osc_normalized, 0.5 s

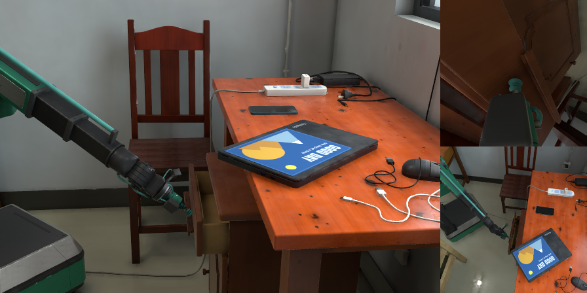R 277 -772 51, 46 -62 -64, -23 61 -76, 40. Camera -793 -1721 819, 73 58 -36, 63 -78 2

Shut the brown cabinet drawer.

[0.218, -0.223, 0.002, 0.000, 0.000, 0.009, -1.00]
